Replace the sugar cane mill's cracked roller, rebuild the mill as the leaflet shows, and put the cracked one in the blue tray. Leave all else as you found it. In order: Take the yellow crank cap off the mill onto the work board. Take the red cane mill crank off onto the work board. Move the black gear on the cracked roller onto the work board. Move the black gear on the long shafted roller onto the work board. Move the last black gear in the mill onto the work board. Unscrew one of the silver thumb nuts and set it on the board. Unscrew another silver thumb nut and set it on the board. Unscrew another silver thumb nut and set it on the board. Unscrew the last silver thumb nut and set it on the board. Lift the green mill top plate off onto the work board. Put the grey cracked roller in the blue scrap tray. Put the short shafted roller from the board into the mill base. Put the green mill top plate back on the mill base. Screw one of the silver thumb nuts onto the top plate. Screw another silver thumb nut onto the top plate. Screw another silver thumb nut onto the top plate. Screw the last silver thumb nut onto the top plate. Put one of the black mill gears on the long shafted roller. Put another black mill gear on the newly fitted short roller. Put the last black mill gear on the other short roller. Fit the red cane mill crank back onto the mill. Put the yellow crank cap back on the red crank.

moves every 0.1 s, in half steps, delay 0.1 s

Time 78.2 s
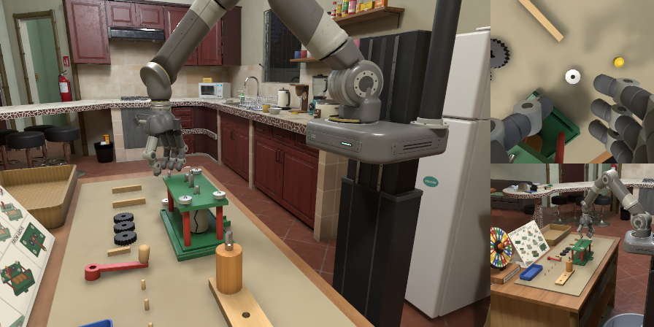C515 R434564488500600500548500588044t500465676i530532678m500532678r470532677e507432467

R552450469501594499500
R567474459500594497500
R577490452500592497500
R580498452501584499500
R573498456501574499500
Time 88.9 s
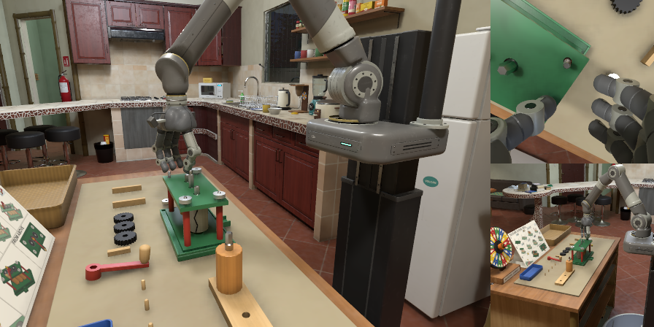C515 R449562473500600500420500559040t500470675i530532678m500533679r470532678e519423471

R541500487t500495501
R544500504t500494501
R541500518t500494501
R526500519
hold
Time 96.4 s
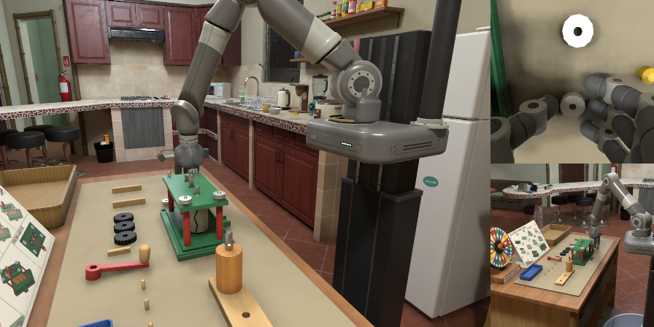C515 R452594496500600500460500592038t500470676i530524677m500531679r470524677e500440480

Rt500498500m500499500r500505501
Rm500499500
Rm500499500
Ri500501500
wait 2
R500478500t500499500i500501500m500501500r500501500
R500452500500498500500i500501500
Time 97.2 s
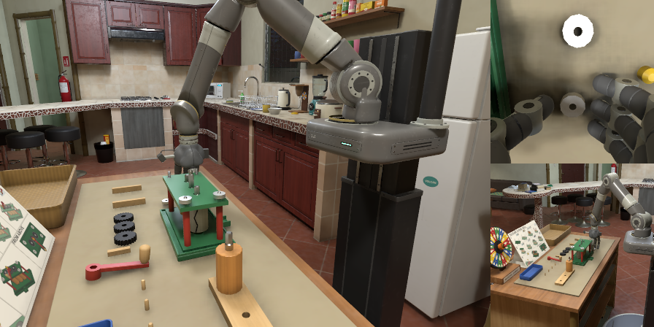C515 R452593496500600500460500592042t500466676i530531678m500532678r470531678e500440480

R500424500
R500408500500496500500r500501500
R499398499
R501398499501496499500
R503398494500496497500
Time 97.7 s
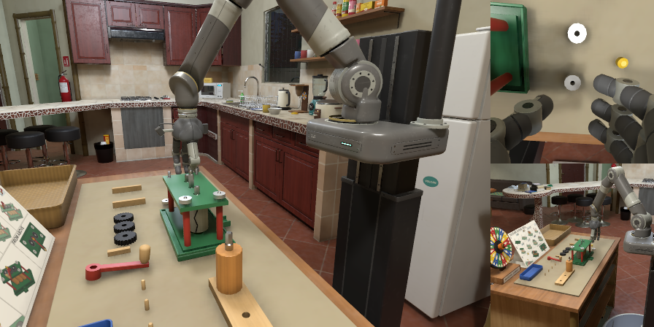C515 R452570496499600500458500591044t500466676i530532678m500533678r470532678e512427478

R505400483499496499500
R516416460500496500500
R527438434501494499500
R535466415500494497500
R538488406500496497500
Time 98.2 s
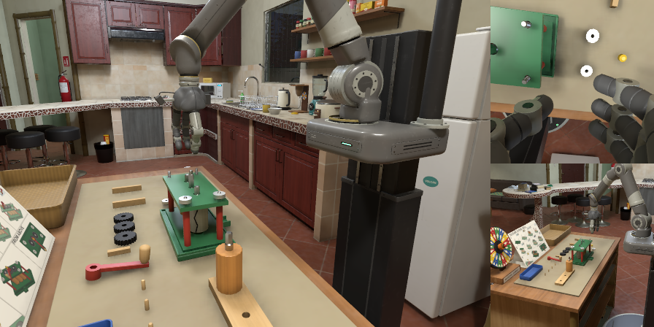C515 R456548485499600500454499589044t500466676i530532678m500533678r470533678e530416474

R538498403499496499500
R539500402499496499500
R541500403500496500500
R541500403500496500500
R539498402499496499500
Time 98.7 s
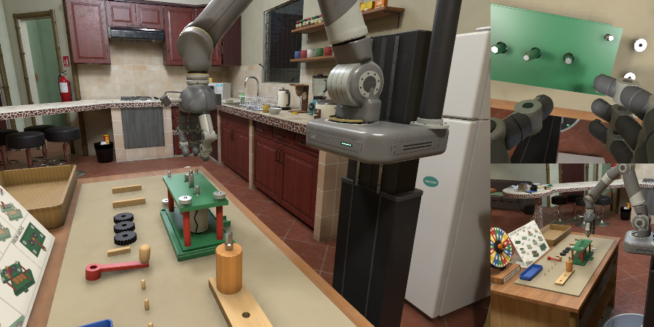C515 R467547459500600500450499587044t500466676i530532678m500533678r470533678e540412467

R539500405499496499500
R538500403500496500500
R539500405500496500500
R538504409499496499500
R534512419499496499500
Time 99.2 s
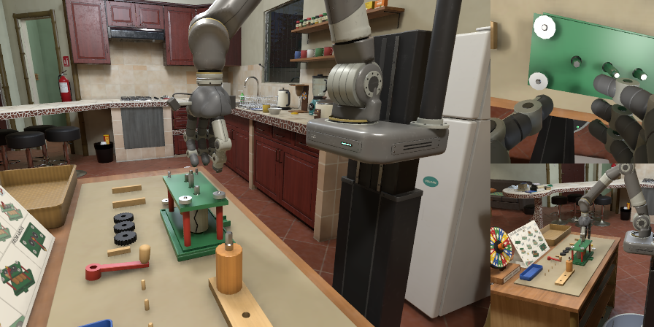C515 R478547432500600501447499585044t500466676i530532678m500533678r470533678e545411461

R522524446499496499500
R510530476
R501522496
hold
R501500501
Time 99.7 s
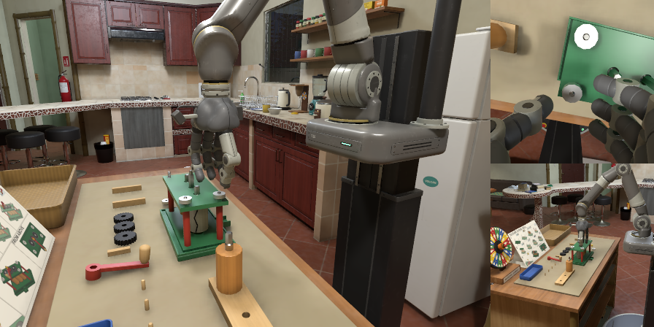C515 R482553423501600500445500584044t500466676i530532678m500533678r470533678e543413455

hold
R500504500
R500522500e484506499
R501540501
R501542501
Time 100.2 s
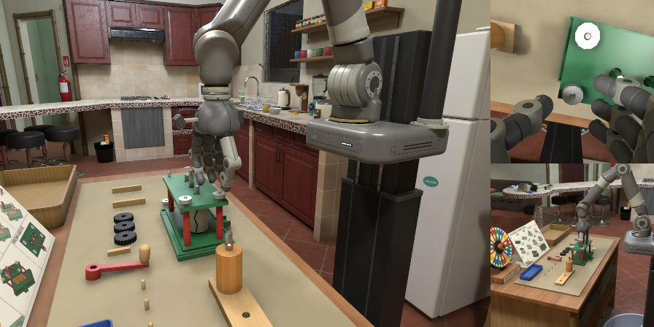C515 R483556423501600500445500584044t500466676i530532678m500533678r470533678e541414455

R501534499t500503500i500497500m500497500r500497500
R501518499t500507498m500496499r500496499
Rt500502500m500497500r500497500
Rt500509498i500496499m500495499r500495499
Rt500502500i500497500m500498500r500497500
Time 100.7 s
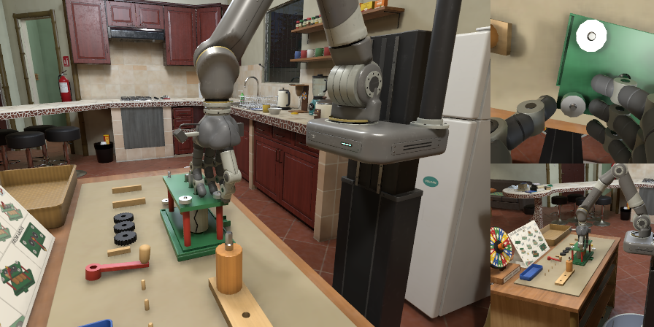C515 R483562423501600500445500584037t500469675i530529678m500530678r470529678e537416453

Rt500510500i500490500m500490500r500490500
Rt500501500i500499500m500499500r500499500
Rt500512497i500495499m500494499r500494499
R501500499t500520491i500491496m500489496r500491496
Rt500525489i500488496m500486495r500487495
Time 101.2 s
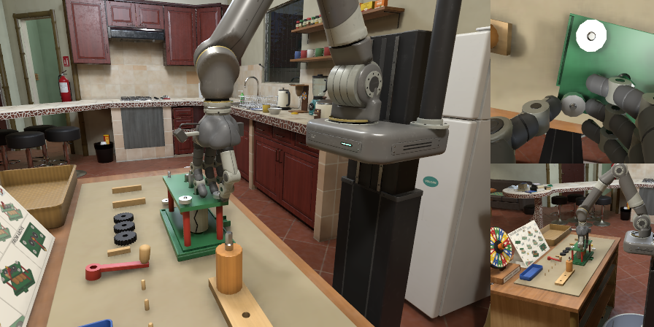C515 R483562422500600500445500584025t500477675i530523677m500525678r470523677e537416453

R499500501500498500500m500485495r500490497
R497500503500492500500t500520492i500493499m500481495r500493499
R496502504500482500500t500516494m500479494
R497506503500466500500t500513496i500497500m500483495r500497500
R500506503501450501500t500514494i500497499m500481494r500497499
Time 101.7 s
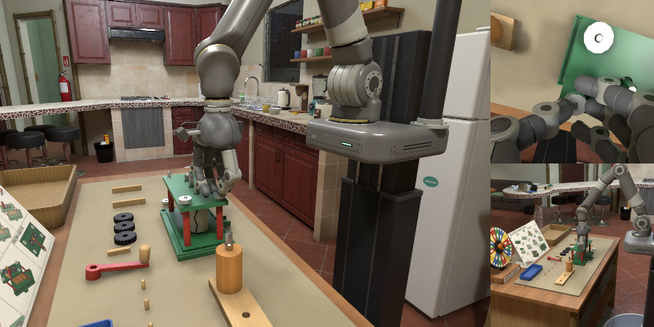C515 R483561422501600499437501578012t500489670i530510674m500524678r470510674e537416453

R500506503501430501500t500516493i500497499r500497499
R499508504501412501500i500496499m500480494r500497499
R499508504500406500500t500515493i500498500
R496508504500404500500t500514494r500499500
R494508503500404500500t500512495i500501501m500481495r500500501
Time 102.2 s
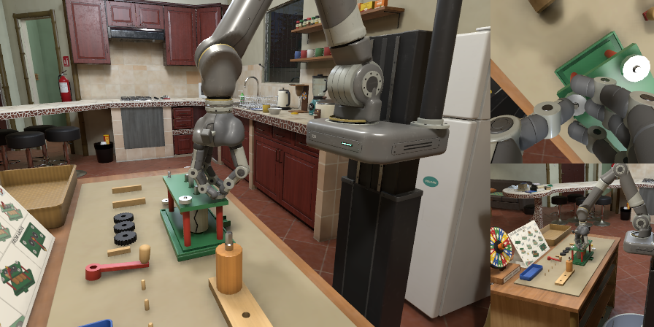C515 R484561422500600500401500515011t500490671i530507673m500525679r470506673e535416457

R496508501500404500500t500511496i500502501m500483495r500502501
R496508501500404500500t500509497i500503502m500484496r500502502
R496508501500404500500t500507498i500503502m500486496r500503502
R497510500499404501500t500505499i500504502m500488497r500504502
R497510500499404501500t500502500i500504502m500489498r500504502
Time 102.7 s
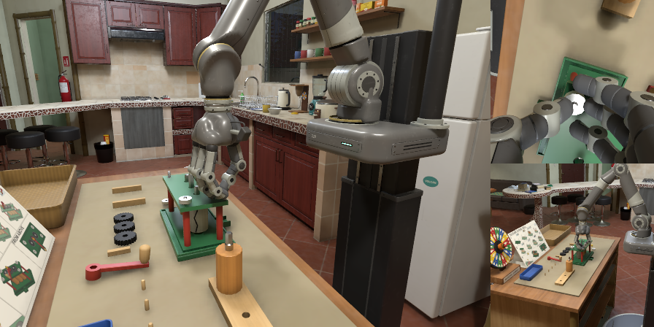C515 R483561423501600500427501432011t500489672i530510675m500523679r470509675e532416462

R497510500499404501500t500499502i500504502m500490498r500504502e478508523
R496510499500404500500t500498502i500504502m500492498r500504502e476508524
R497512500500404500500t500497502m500493498r500504501
R497512500500410500500t500498501i500502500m500496498r500502500
R497512500500444500500t500500501i500499500m500499500r500499500
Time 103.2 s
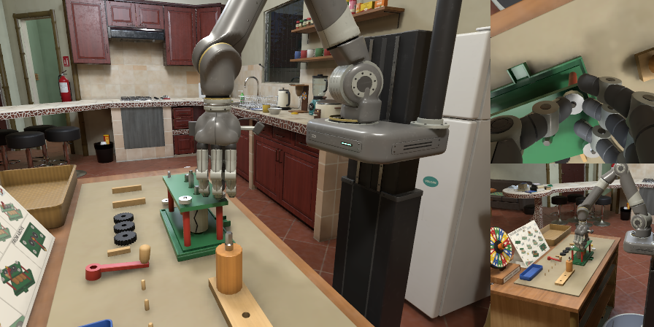C515 R483560423500600501507501400011t500487673i530515678m500522679r470514677e529417468

Rt500499500i500499499m500501500
Rt500498500i500501499m500502500r500500499
Rt500496501i500503500m500503500r500503500
R499510499t500494501i500505500m500504500r500505500
Rt500482503i500514501m500511499r500515501
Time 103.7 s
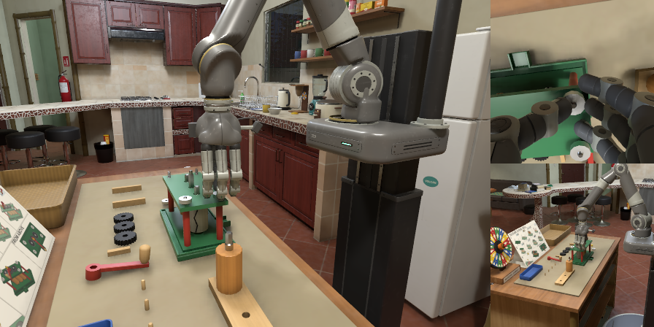C515 R483561423500600501523501403014t500487671i530516677m500525679r470515677e528417469

Rt500474504i500515501m500509499r500516501
Rt500470505i500513501m500505499
R497508506499500499500t500469505r500507500
Rt500489502r500503500
Rt500502500
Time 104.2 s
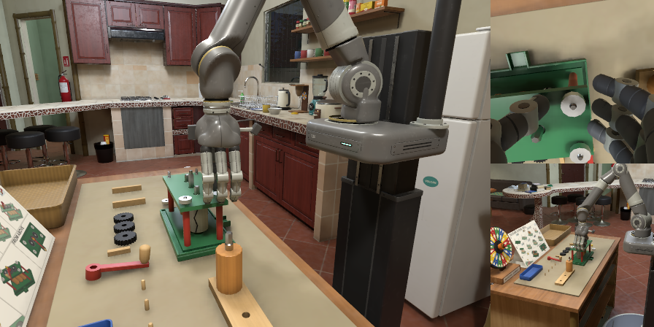C515 R482562423500600500523500403052t500458676i530532678m500533678r470531678e527418469

Rt500508500m500499500
Rt500507500
hold
hold
hold
Rt500501500
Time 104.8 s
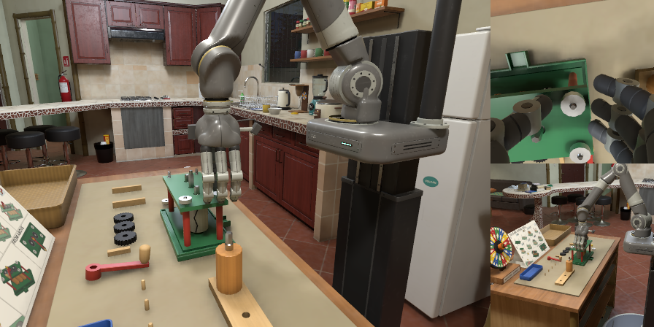C515 R482562423500600500523500403044t500465676i530532678m500533678r470532678e527418470

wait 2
R490500479
R480500458
R479502452
R491502455
R509500459
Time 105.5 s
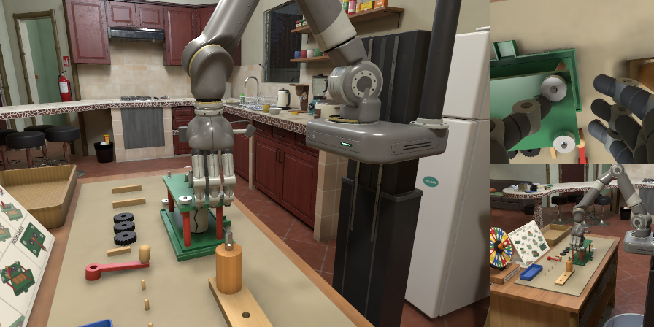C515 R479562415500600501523500403046t500463676i530532678m500533678r470532678e523420467

R525498463t500503499
R538500475t500504499
R547502492
R548500511t500501500
R539500523
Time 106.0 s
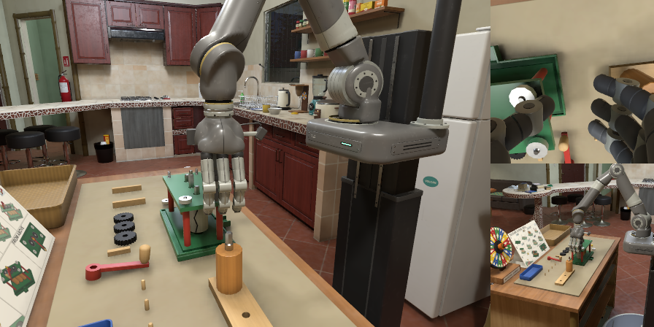C515 R486562408500600500524500403041t500468675i530532678m500533678r470532678e524420463

R525502535t500498501
R511500541t500497501
R494500541
R477500539t500494501
R464500526t500493501
